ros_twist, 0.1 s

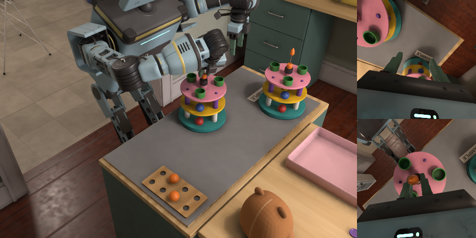R 461 -26 233, -42 24 -88, 51 86 -1, 21. L 461 175 260, 2 0 -100, -25 97 0, 70. Base. Camera 1229 -957 1022, -53 55 -65, 72 69 -1

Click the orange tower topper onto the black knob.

right_twist: {linear: {x: -0.008, y: 0.004, z: -0.042}, angular: {x: 0.00, y: 0.00, z: 0.00}}
right_gripper: {position: 0.000}
left_twist: {linear: {x: 0.000, y: 0.000, z: 0.000}, angular: {x: 0.00, y: 0.00, z: 0.00}}
left_gripper: {position: 0.070}
cmd_vel: {linear: {x: 0.000, y: 0.000}, angular: {z: 0.00}}
